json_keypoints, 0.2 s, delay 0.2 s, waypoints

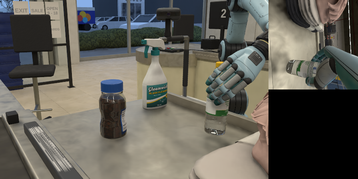R 524 -448 118, -59 -34 -73, 50 -87 0, 54, tips 18 19 148, 25 91 149, 5 90 149, -15 84 145, -32 87 130. Camera 1009 -1073 340, -81 53 -26, 55 83 -1
{"arm": {"points": [595.2, -406.8, 206.2, 505.9, -415.9, 118.4, 542.8, -479.7, 118.5], "thumb": [17.5, 19.1, 148.1], "index": [24.8, 90.8, 149.2], "middle": [4.8, 90.4, 149.3], "ring": [-14.8, 83.6, 144.7], "little": [-32.5, 86.5, 129.8]}}

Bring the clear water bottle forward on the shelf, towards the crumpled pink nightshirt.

{"arm": {"points": [594.5, -406.2, 206.2, 504.8, -414.9, 118.5, 542.8, -479.9, 118.4], "thumb": [17.5, 18.1, 148.1], "index": [24.6, 92.2, 149.2], "middle": [4.8, 91.4, 149.3], "ring": [-14.8, 84.6, 144.7], "little": [-32.5, 88.5, 129.8]}}
